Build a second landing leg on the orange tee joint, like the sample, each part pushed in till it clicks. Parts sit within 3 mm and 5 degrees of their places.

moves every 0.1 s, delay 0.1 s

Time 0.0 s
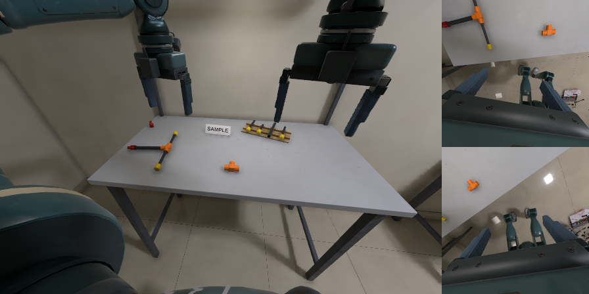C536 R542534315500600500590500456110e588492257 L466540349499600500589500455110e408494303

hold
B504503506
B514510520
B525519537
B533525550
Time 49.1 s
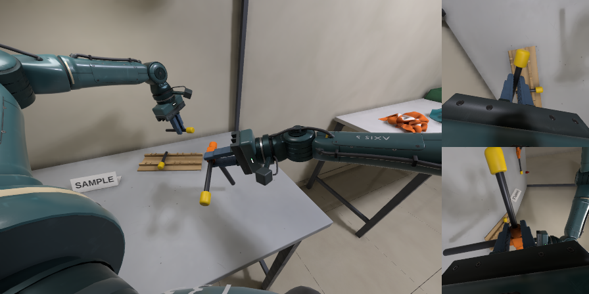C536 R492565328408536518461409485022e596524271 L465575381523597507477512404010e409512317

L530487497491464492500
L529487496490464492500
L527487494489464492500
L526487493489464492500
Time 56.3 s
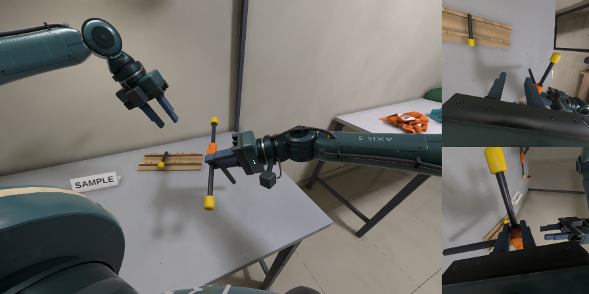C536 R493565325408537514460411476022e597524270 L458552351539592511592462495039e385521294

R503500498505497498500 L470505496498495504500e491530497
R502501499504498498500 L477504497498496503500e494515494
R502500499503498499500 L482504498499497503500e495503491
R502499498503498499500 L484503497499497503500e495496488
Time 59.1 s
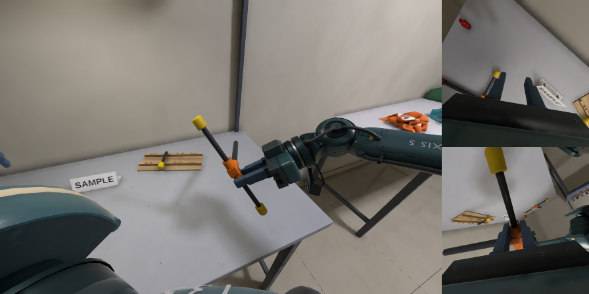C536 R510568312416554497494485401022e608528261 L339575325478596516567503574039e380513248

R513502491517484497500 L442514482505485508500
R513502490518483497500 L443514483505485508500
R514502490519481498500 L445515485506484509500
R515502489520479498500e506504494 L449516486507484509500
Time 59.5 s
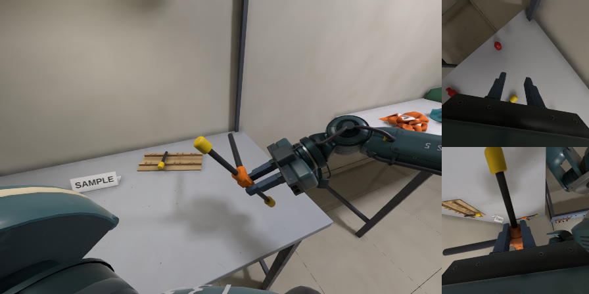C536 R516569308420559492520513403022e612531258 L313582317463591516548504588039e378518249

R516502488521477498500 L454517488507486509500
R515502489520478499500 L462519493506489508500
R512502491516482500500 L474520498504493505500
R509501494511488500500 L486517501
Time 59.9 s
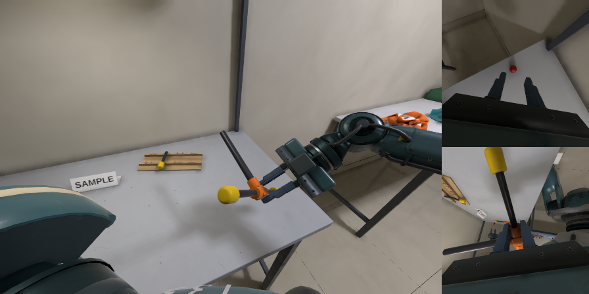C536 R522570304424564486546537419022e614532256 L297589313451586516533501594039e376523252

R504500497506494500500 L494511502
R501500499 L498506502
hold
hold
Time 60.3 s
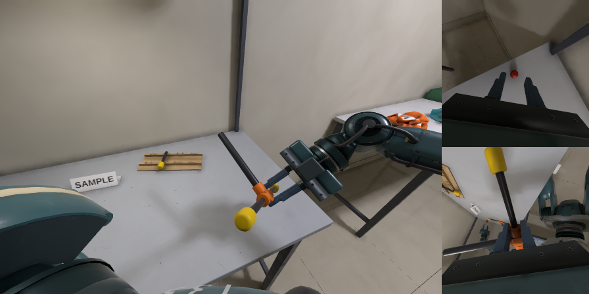C536 R524570302426565485552543426022e615534255 L295593313450585517532500595039e375527255

hold
L500502500
L499506501
L496513502
L492520503
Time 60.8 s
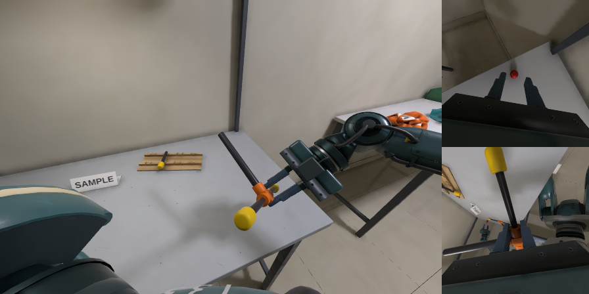C536 R524570302426565485552543426022e615534255 L294596314450585517532500595039e375529256

L489523503
L489520504500500500461
L493512503
L497506501
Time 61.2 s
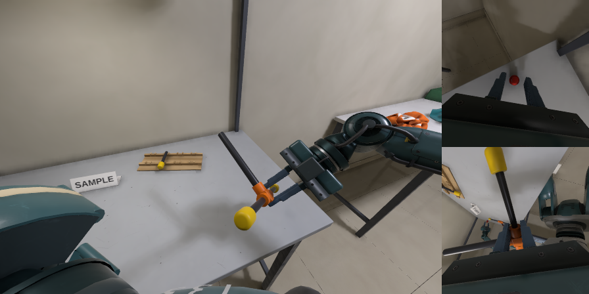C536 R524570302426565485552543426022e615533255 L290604315451585517532500595029e374536262

hold
hold
L499501500
hold
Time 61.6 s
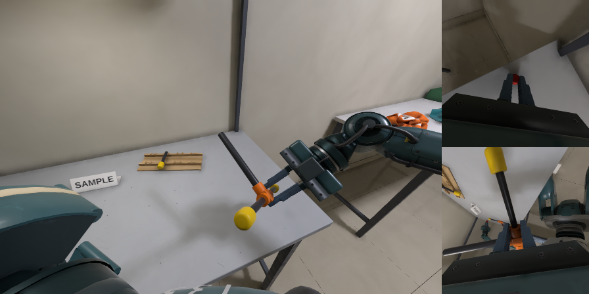C536 R524570302426565485552543426022e615533255 L289605315450585517532500595013e374536262

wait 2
L500499500
L500495500
L501482500
L505470500
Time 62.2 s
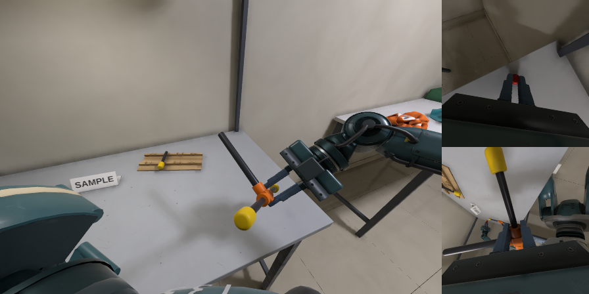C536 R524570302426565485552543426022e615533255 L290601315450585517532500595013e374534261

L516463502
L530461505498502498500
L544465507494507495500e508466484
L554473509491511491500e508470489
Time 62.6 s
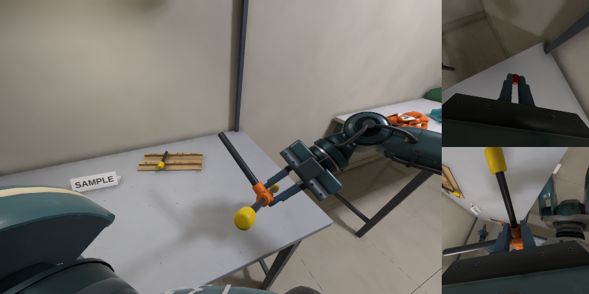C536 R524570302426565485552543426022e615533255 L302585317454587515536503593013e376521254

L560479509489514488500
L562482509488516487500
L564485509488517486500
L565486509488518485500
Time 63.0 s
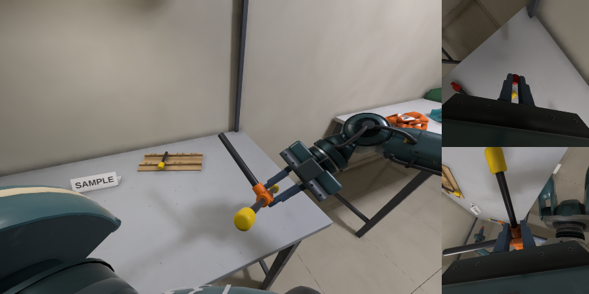C536 R524570302426565485552543426022e615534255 L329577321473596507557510581013e379513251

L564486509489518484500
L564487509491519483500
L565488509492519483500
L566487510493519482500
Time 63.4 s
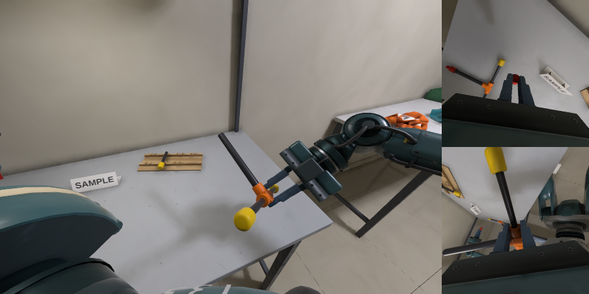C536 R524570302426565485552543426022e615534255 L357570325496600498579505561013e380511254

L566487510494520481500
L565487510496520481500
L565486510497519481500
L566486510498519480500
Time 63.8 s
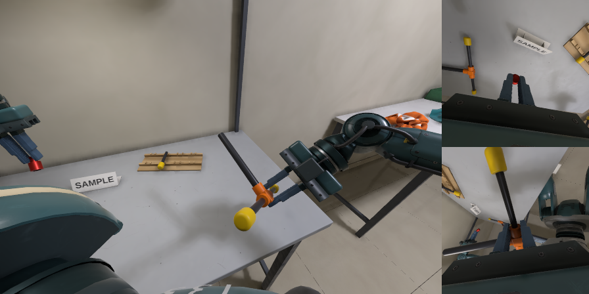C536 R524570302426565485552543426022e615534255 L385564329520597488592485536013e378514260

L565486510499518479500
L564486511500518479500
L564485511501517479500
L564485511503516479500
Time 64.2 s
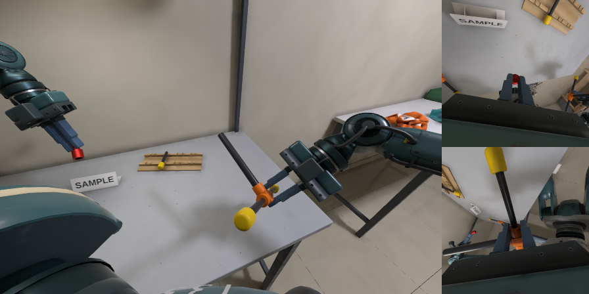C536 R524570302426565485552543426022e615534255 L413558333544587479590457511013e377522272

L563485510504516478500
L561484510505515478500
L561485510505514478500
L561485510506513478500
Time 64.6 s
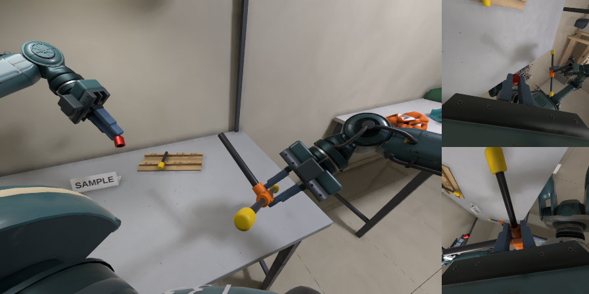C536 R524570302426565485552543426022e615534255 L440551337564571471571431488013e379531285

L560485510508512477500
L559485510509511476500
L559485509509510476500
L559486508510509475500
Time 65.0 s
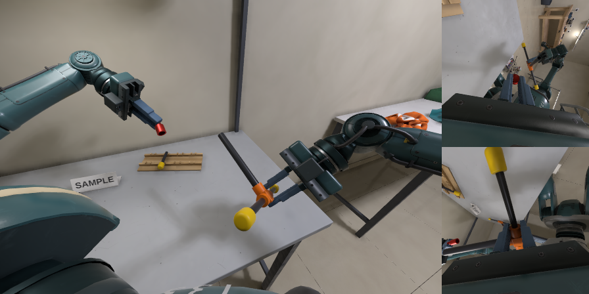C536 R524570302426565485552543426022e615534255 L467545341580550465540414468013e385541300

L558487506512507474500
L555490502512506475500
L544498495508503483500
L532504490504501492500
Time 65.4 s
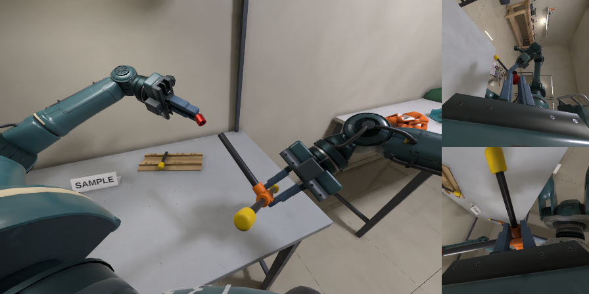C536 R524570302426565485552543426022e615534255 L490541341589526463506412452013e392549309

L518505491
L507504495
L501503498
hold
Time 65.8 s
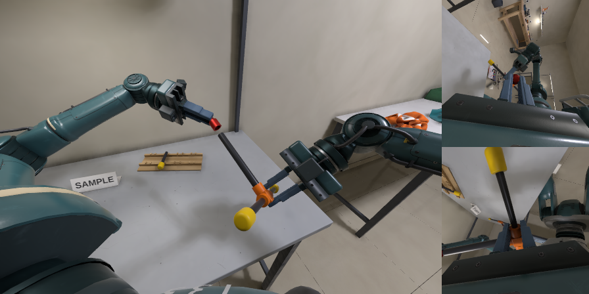C536 R524570302426565485552543426022e615534255 L495542338590525463504413451013e393550310

L500500500
hold
hold
L503503496500501500500
L505506492499502500500
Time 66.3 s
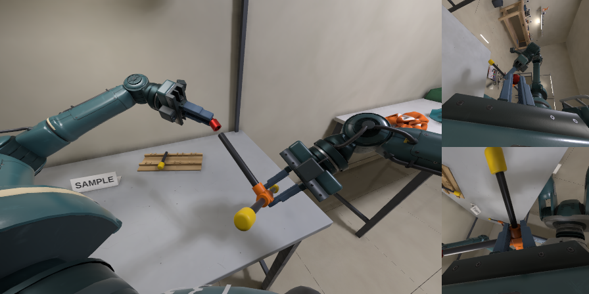C536 R524570302426565485552543426022e615534255 L495543338589525463504413451013e393550310

L505506493
L503503496
L502502496
L503502496
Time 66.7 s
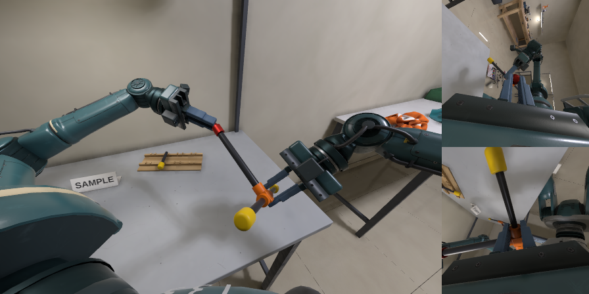C536 R524570302426565485552543426022e615534255 L497545335589525461503412452013e393551309

L503503496
L504503495
hold
hold
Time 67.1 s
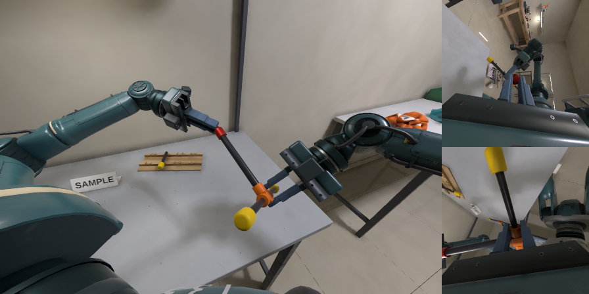C536 R524570302426565485552543426022e615534255 L498546334589525461503412452013e393551309

L500500500
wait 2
L501501499
L502502497
R499498502 L503503495500501501500
R498497504500502501500 L504504493
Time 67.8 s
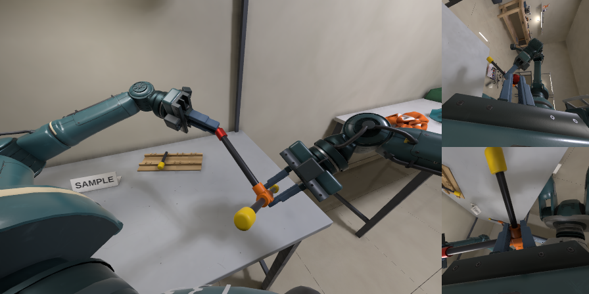C536 R524570302426565485552543426022e615534255 L499546333589525461503412452013e393551309

R496495506500504502500 L505505491500502501500
R495493509500505503500 L507506488500504501500
R494491512501506503500 L508508486500505502500
R494489513501507503500 L509510484499505502500
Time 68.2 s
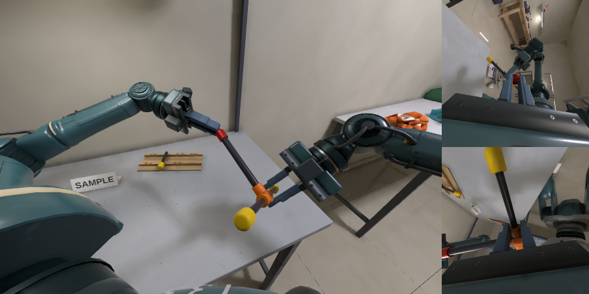C536 R524571302425565485552543426022e615534255 L499546333589525461503413451013e393551309

L509510483
hold
R495492509501504503500 L507507488499504502500
R497494506501502502500 L504505493499502501500
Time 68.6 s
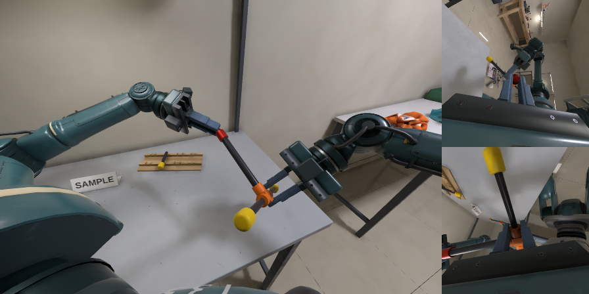C536 R524570302425565485551542425022e615534255 L499546332589525461503413451013e393551309

R499497502501500501500 L502503497500501501500
R500499499501499500500 L500500500500500500500
R500501498501498500500 L500499502500499500500
R501502497 L499498503
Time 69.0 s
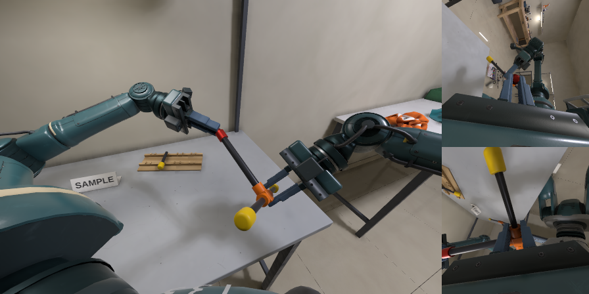C536 R524570302426565485552542426022e615534255 L499546332589525461503412452013e392551309

R501502497500498499500
R501502497500498499500
L498498504
hold
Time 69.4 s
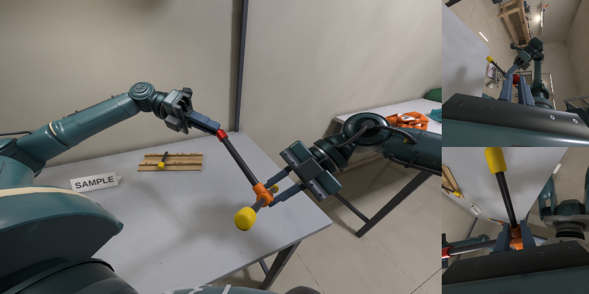C536 R524570302426565485552543426022e615534255 L499546332589525461503412452013e393551309

L498498504500499500527
hold
hold
hold
hold
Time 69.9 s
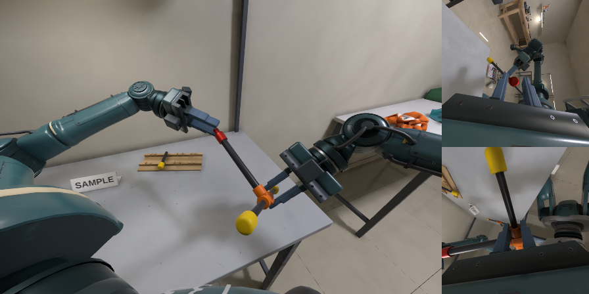C536 R524571302426566484554542427022e615534255 L499546333589525462504412452038e393551309

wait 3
L499500500
L497499501
R500501500 L491497503
R501503501 L484496507
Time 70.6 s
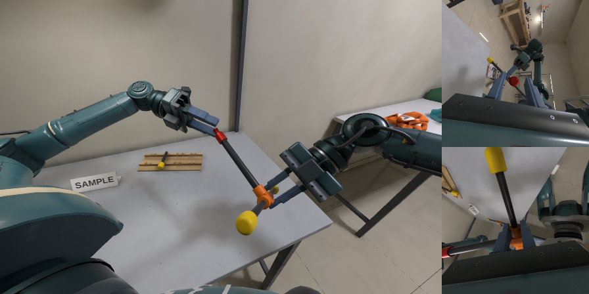C536 R524571302426566484554542427022e615534255 L497546334589525462504412452040e392550308

R503510503500500499500 L476493511
R505518506500501495500 L472491512
R508528510500504484500e490484509 L481492507
R513534515500507472500 L493493503
